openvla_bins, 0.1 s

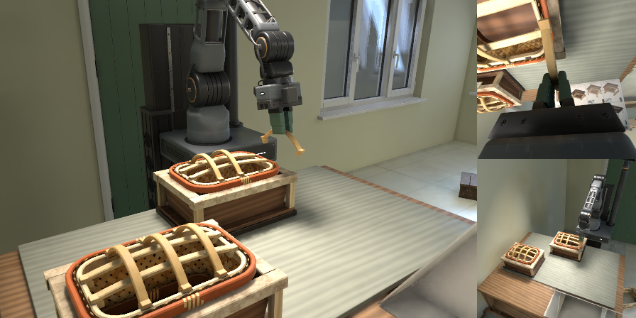R 104 -72 909, 12 98 15, 82 -18 54, 11. Base. Camera 455, 0 -95 -32

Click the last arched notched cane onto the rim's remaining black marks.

112 131 131 128 128 128 1 128 128 128
